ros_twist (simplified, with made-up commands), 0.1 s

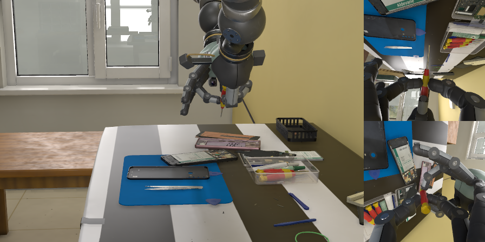R 456 -2 870, -1 77 -64, -10 63 77, 6, tips 0 -13 144, 23 87 141, 0 10 146, -23 85 142. L 454 20 843, 0 -71 -71, 100 0 0, 6, tips 0 14 129, 23 -78 145, 0 -10 130, -23 -78 145. Base. Camera 321 -1054 1051, 4 97 -22, 100 -4 0

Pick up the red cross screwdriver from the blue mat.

right_twist: {linear: {x: 0.000, y: 0.000, z: 0.000}, angular: {x: 0.00, y: 0.00, z: 0.00}}
right_gripper: {position: 0.000}
right_thumb: {thumb_x: 0.000, thumb_y: 0.000, thumb_z: 0.000}
right_index: {index_x: 0.000, index_y: -0.016, index_z: 0.012}
right_middle: {middle_x: 0.000, middle_y: 0.000, middle_z: 0.000}
right_ring: {ring_x: 0.000, ring_y: -0.034, ring_z: 0.009}
left_twist: {linear: {x: 0.000, y: 0.000, z: 0.000}, angular: {x: 0.00, y: 0.00, z: 0.00}}
left_gripper: {position: 0.000}
left_thumb: {thumb_x: 0.000, thumb_y: 0.000, thumb_z: 0.000}
left_index: {index_x: 0.000, index_y: 0.000, index_z: 0.000}
left_middle: {middle_x: 0.000, middle_y: 0.000, middle_z: 0.000}
left_ring: {ring_x: 0.000, ring_y: 0.000, ring_z: 0.000}
cmd_vel: {linear: {x: 0.000, y: 0.000}, angular: {z: 0.00}}
